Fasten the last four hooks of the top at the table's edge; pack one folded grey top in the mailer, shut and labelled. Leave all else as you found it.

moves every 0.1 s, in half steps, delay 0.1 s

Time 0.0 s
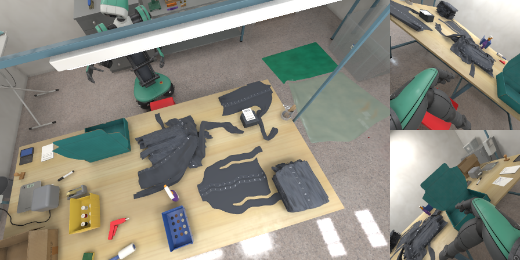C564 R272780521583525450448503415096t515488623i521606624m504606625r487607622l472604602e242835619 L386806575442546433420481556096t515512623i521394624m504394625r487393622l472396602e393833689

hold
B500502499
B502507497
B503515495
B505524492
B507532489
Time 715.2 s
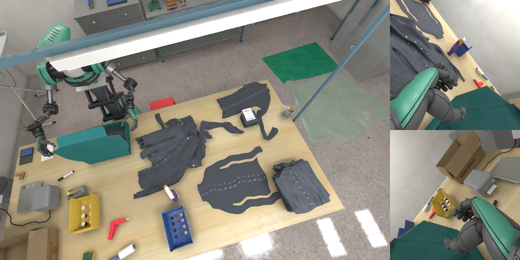C564 R220790359589526464457532416052t515513624i521580625m504580625r488581621l473583609e160813466 L353789398446529421417469546051t515486624i521420625m504420625r488418621l473418610e333810519

R543514475501496496500t500503500i500497500m500497500r500497500l500497500 L490518433498520507500t500497500i500503500m500503500r500503500l500501500
R544514479501496496500t500509500i500492500m500492500r500492500l500491500 L488516433498518507500t500491500i500508500m500508500r500508500l500506500
R543510483t500512500i500488500m500488500r500488500l500488500 L482516436499516506500t500488500i500512500m500512500r500512500l500510500
R536508487t500503500i500498500m500499500r500494500l500495500 L475514448t500496500i500502500m500501500r500506500l500506500
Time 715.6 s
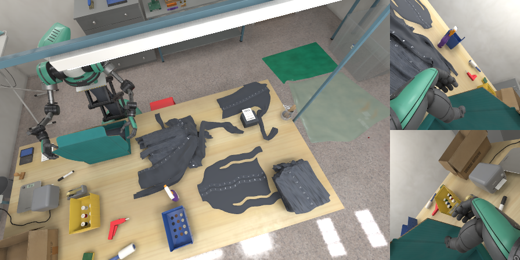C564 R229793354591524467461534415042t515518624i521575625m504575625r488576621l473577609e166812463 L350792385434525429425466557041t515481624i521425625m504425625r488424622l473421610e330804508

R528506489t501515497i499493498m500497499r500495500l500496500 L471512458500504502500t501484497i500508498m500503499r500506500l500506500
R523506492t500501500i500497500m500496500r500497500l500498500 L472510470t500499500i500503500m500504500l500501500
R519504493t500502500m500496500r499500500 L478506479t499499500m500504500l500503500
R514502497t500496501i500501501m500499500r499500500 L487504489t499503501i500498500m500499500r499500500l500503499
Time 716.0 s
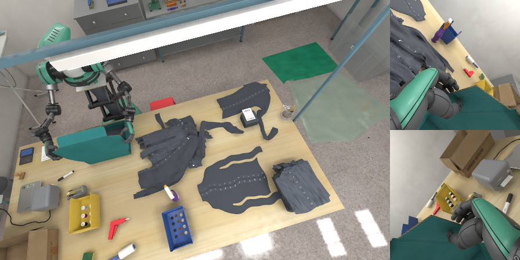C564 R234795352591524467460534415026t515527623i521568625m504569625r488570621l473571609e170810461 L345795377432524431428465560025t516472623i521432625m504431625r488431622l473427610e326800500

Rt500506499i500498499m500500499r500499500 Lt500495499i500502499m500500499r500501500l500499500
R502500501t500507499m500499500r501499500 Lr500501500l499500500
Rm500499500 Lm500501500l499500500
Ri500499500r500499500 Lt501496499i500502500l499500500
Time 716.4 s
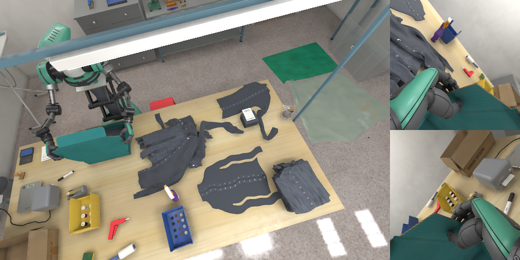C564 R236795352591524467460534415023t515530623i521566624m504569624r487570621l473571609e172810461 L344795376432525431428465559023t515471623i521433624m504431624r488431622l473427609e326800499

Rt500504499i500498500m500499500 Lm500501500l500501500
Rt501505499i500497500m500498500 Lt501496499
Rt501506499i500497500 Lt501495499i500502500r500502499
Rt501506499i500497500m500497500 Lt501494499m500501500
Rt501507498i500496499m500497499r500498499 Lt501493499i500503500m500502500
Rt501508498i500496499m500497499 Lt501492498i500503499m500503500
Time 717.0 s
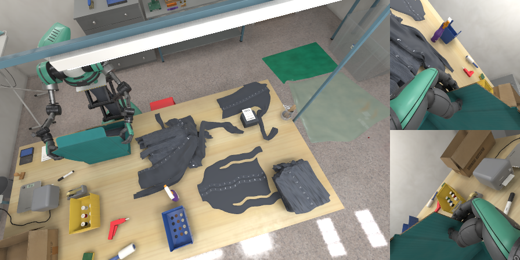C564 R236795352591524467461534415014t516535623i521563624m504566625r488571622l473571609e172810461 L344795376432525431428465559018t516467623i521436624m504432624r488431622l473427609e326800499

Rt501509497i500496499m500497499 Lt501491498i500504499m500503500
Rt501509497i500497499 Lt501490497i500504499m500503499
Rt501510497i500497500m500497500 Lt501490497
Ri500497500 Lt501489496i499503499m500503499
